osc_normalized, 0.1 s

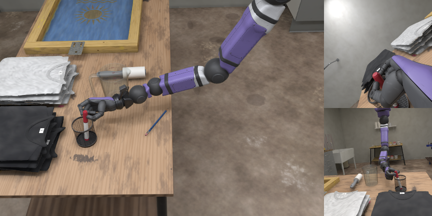R 671 136 967, 51 86 -11, 86 -51 2, 0, tips 19 32 104, 19 63 105, 7 32 74, -8 29 67, -17 31 58. Base. Camera 350 974 1879, 2 -70 -72, -100 0 -3

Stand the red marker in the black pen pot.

[0.000, 0.000, 0.000, 0.000, 0.000, 0.000, 0.88, 0.000, -0.010, 0.000, 0.000, 0.010, 0.001, 0.000, 0.000, 0.000, 0.007, 0.000, -0.002, 0.000, 0.000, 0.000, 0.000, 0.000, 0.000]
